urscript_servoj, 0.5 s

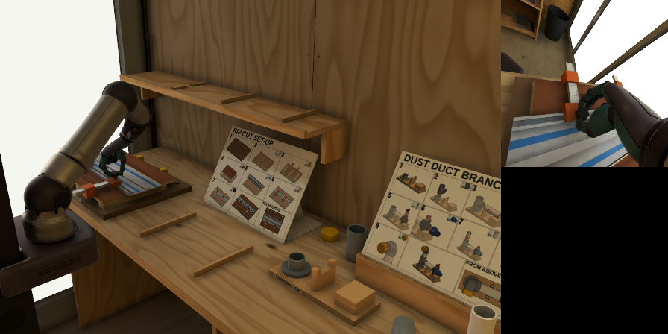R joints -17 55 33 67 9 74 -109, 436 385 105, 0 -1 -100, -83 56 0, 25, tips 14 26 125, 25 65 125, 6 66 125, -10 40 62, -21 40 56. Torso joints 646. Base. Camera -333 -1229 811, 62 69 -37, 74 -67 -1
servoj([-0.3013, 0.9679, 0.5785, 1.1721, 0.1543, 1.2831, -1.9006])
rq_move(189)
set_thumb([0.014, 0.026, 0.125])
set_index([0.025, 0.065, 0.125])
set_middle([0.006, 0.066, 0.125])
set_ring([-0.010, 0.040, 0.062])
set_little([-0.021, 0.040, 0.056])
set_torso([0.646])
set_base([0.000, 0.000, 0.0000])

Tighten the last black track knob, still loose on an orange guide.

servoj([-0.2358, 0.7135, 0.5036, 1.6162, 0.4355, 0.5934, -1.4063])
rq_move(228)
set_thumb([0.017, 0.031, 0.124])
set_index([0.024, 0.063, 0.125])
set_middle([0.007, 0.065, 0.124])
set_ring([-0.010, 0.041, 0.061])
set_little([-0.021, 0.040, 0.055])
